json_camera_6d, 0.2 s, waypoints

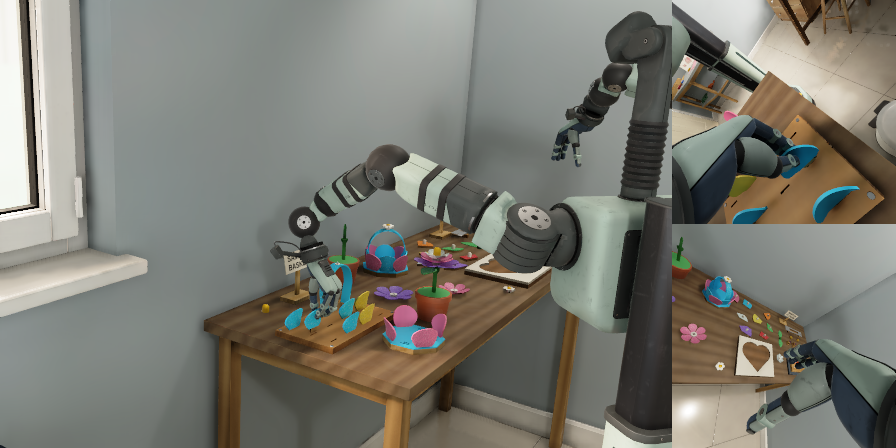R 578 -161 1825, -5 97 24, -28 -25 93, 81, tips 13 -10 103, 18 89 104, 3 90 105, -11 90 102. L -40 195 1611, -23 91 35, -80 -38 47, 0, tips 13 -33 105, 20 -44 106, 5 -45 105, -9 -34 54. Base. Camera 653, 5 -97 -24
{"right": {"position": [0.578, -0.161, 1.825], "rotation": [-0.958, 0.026, -0.286, -0.284, -0.246, 0.927], "gripper": 0.081, "thumb": [0.013, -0.010, 0.103], "index": [0.018, 0.089, 0.104], "middle": [0.003, 0.090, 0.105], "ring": [-0.011, 0.090, 0.102]}, "left": {"position": [-0.040, 0.195, 1.611], "rotation": [-0.560, 0.174, -0.810, -0.796, -0.384, 0.468], "gripper": 0.000, "thumb": [0.013, -0.033, 0.105], "index": [0.020, -0.044, 0.106], "middle": [0.005, -0.045, 0.105], "ring": [-0.009, -0.034, 0.054]}, "base": [0.000, 0.000, 0.000]}

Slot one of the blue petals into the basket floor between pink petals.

{"right": {"position": [0.578, -0.161, 1.825], "rotation": [-0.958, 0.024, -0.287, -0.284, -0.247, 0.927], "gripper": 0.081, "thumb": [0.013, -0.010, 0.103], "index": [0.018, 0.089, 0.104], "middle": [0.003, 0.090, 0.105], "ring": [-0.011, 0.090, 0.102]}, "left": {"position": [-0.033, 0.160, 1.601], "rotation": [-0.589, 0.164, -0.791, -0.776, -0.390, 0.496], "gripper": 0.000, "thumb": [0.014, -0.048, 0.099], "index": [0.018, -0.035, 0.103], "middle": [0.004, -0.038, 0.102], "ring": [-0.009, -0.034, 0.052]}, "base": [0.000, 0.000, 0.000]}
